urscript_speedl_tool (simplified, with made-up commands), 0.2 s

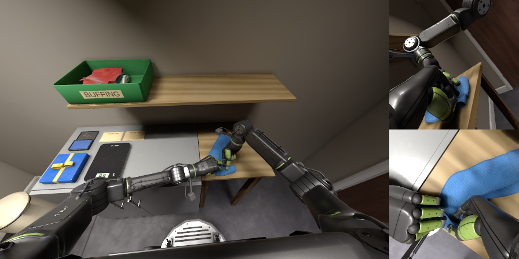R 157 611 292, -11 62 -78, -16 76 63, 0, tips 16 37 125, 16 60 126, 7 43 69, -10 41 61, -22 40 55. L 128 618 283, 64 73 24, -69 69 -23, 0, tips 21 -44 80, 17 -49 125, 6 -43 74, -10 -40 66, -22 -38 60. Base. Camera 1440, 0 75 67, 100 0 0

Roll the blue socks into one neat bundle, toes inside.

right: speedl(in_tool([0.000, -0.015, 0.000, 0.00, 0.00, 0.00]), a=5)
right: rq_move(230)
right: set_thumb([0.000, -0.027, -0.002])
right: set_index([-0.001, 0.020, -0.001])
right: set_middle([0.000, 0.000, 0.000])
right: set_ring([0.000, 0.004, 0.001])
right: set_little([-0.006, 0.003, -0.008])
left: speedl(in_tool([-0.002, 0.006, 0.003, 0.00, 0.00, 0.00]), a=5)
left: rq_move(255)
left: set_thumb([0.000, 0.000, 0.000])
left: set_index([0.000, 0.000, 0.000])
left: set_middle([0.000, 0.000, 0.000])
left: set_ring([0.000, 0.000, 0.000])
left: set_little([0.000, 0.000, 0.000])
set_base([0.000, 0.000, 0.00])
